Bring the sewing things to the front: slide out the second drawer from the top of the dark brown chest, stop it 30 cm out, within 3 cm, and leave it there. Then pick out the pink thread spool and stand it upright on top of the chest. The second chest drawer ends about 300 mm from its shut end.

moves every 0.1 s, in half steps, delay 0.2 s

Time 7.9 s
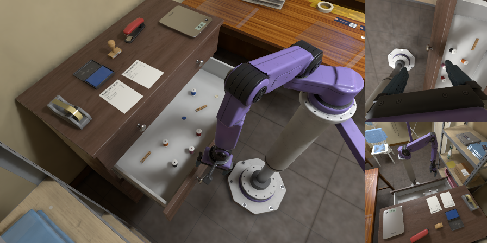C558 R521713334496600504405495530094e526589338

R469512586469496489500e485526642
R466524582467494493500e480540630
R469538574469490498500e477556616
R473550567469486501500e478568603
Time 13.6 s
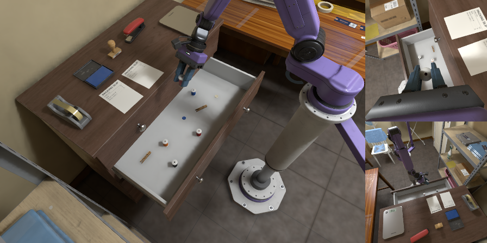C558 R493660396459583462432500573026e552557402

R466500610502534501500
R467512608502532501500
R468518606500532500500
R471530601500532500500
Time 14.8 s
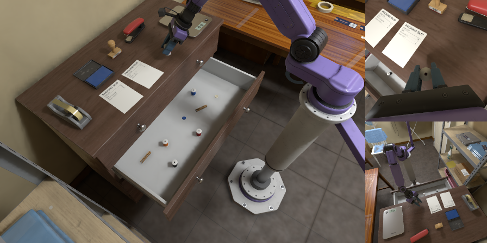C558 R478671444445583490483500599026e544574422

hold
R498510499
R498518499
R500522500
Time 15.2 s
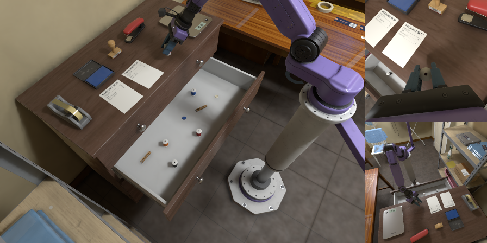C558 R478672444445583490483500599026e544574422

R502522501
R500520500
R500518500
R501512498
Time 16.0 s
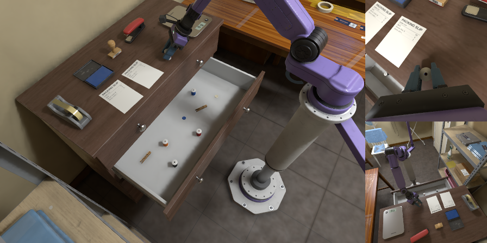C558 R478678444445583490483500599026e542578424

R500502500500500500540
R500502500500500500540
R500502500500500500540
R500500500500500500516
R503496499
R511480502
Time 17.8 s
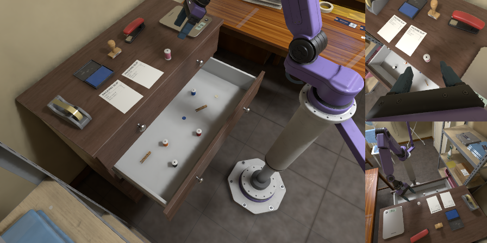C558 R494649447445583490483500599069e560558415

hold
hold
hold
hold
hold
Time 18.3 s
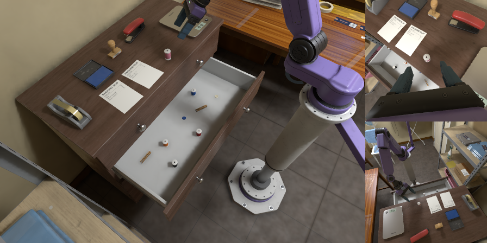C558 R494649447445583490483500599069e560558415

hold
hold
hold
hold
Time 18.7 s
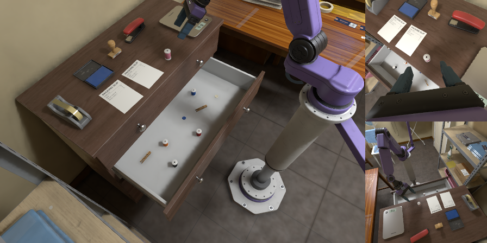C558 R494650447445583490483500599069e560558415

hold
hold
hold
hold
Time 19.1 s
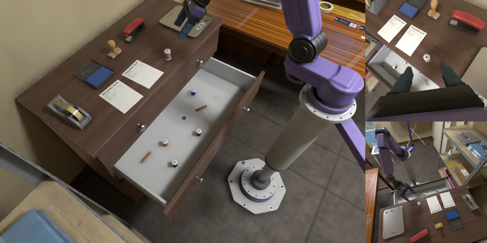C558 R494650447445583490483500599069e560558415

done
